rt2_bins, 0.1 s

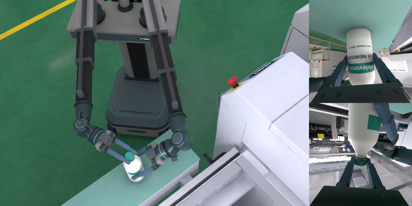R 890 230 1109, 42 91 0, -91 42 0, 32. L 890 221 995, 36 -80 -48, 91 41 0, 69. Camera 1350 492 2229, -53 -16 -84, -15 98 -9

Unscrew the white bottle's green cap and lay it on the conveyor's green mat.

0 128 128 128 128 128 143 255 128 128 128 128 128 128 67
